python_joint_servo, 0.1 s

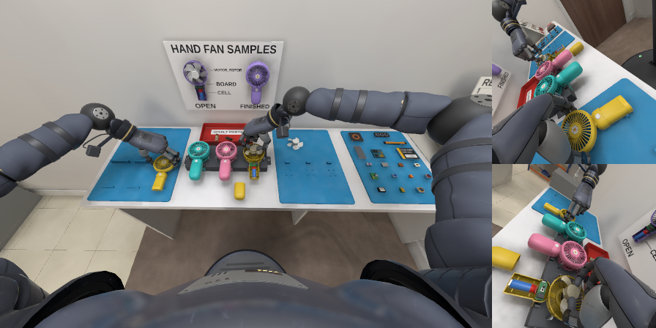R joints 90 38 -101 101 99 -45 -13, 505 -44 68, -5 0 -100, 31 95 -1, 10, tips 18 30 107, 18 64 109, 7 45 62, -10 43 56, -22 42 51. L joints 65 64 -73 92 114 -71 -73, 484 288 30, 0 0 -100, 4 100 0, 70, tips 15 -5 124, 23 -90 126, 7 -90 125, -10 -43 56, -22 -42 51. Torso joints 620. Base. Head -2 55. Camera 122 -2 521, 57 -2 -82, -4 -100 0
right.servo_j([1.577, 0.662, -1.754, 1.765, 1.730, -0.780, -0.229])
right.gripper.move(0.010)
right.move_thumb(0.018, 0.030, 0.107)
right.move_index(0.018, 0.064, 0.109)
right.move_middle(0.007, 0.045, 0.062)
right.move_ring(-0.010, 0.043, 0.056)
right.move_little(-0.022, 0.042, 0.051)
left.servo_j([1.135, 1.120, -1.277, 1.611, 1.993, -1.237, -1.272])
left.gripper.move(0.070)
left.move_thumb(0.015, -0.005, 0.124)
left.move_index(0.023, -0.090, 0.126)
left.move_middle(0.007, -0.090, 0.125)
left.move_ring(-0.010, -0.043, 0.056)
left.move_little(-0.022, -0.042, 0.051)
torso.move(0.620)
base.move(0.000, 0.000, 0.000)
head.move(-0.035, 0.960)

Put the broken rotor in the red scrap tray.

right.servo_j([1.632, 0.632, -1.756, 1.734, 1.765, -0.803, -0.243])
right.gripper.move(0.000)
right.move_thumb(0.019, 0.049, 0.096)
right.move_index(0.022, 0.042, 0.095)
right.move_middle(0.007, 0.044, 0.063)
right.move_ring(-0.010, 0.043, 0.055)
right.move_little(-0.022, 0.043, 0.051)
left.servo_j([1.140, 1.120, -1.275, 1.610, 1.994, -1.243, -1.270])
left.gripper.move(0.055)
left.move_thumb(0.017, -0.041, 0.119)
left.move_index(0.022, -0.072, 0.126)
left.move_middle(0.007, -0.071, 0.123)
left.move_ring(-0.011, -0.043, 0.055)
left.move_little(-0.021, -0.042, 0.051)
torso.move(0.617)
head.move(-0.033, 0.958)
